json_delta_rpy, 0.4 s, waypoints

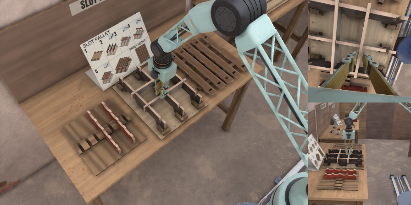R 856 28 932, 0 1 -100, -100 -4 0, 24. Base. Camera 185 649 2171, 43 -37 -83, -64 -76 1

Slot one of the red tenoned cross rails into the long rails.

{"arm": {"position": {"x": 4.6, "y": 46.0, "z": 18.2}, "rotation": {"roll": -0.4, "pitch": 0.2, "yaw": 16.8}}, "base": {"forward": -0.1, "left": 0.5, "turn_left": 0.0}}
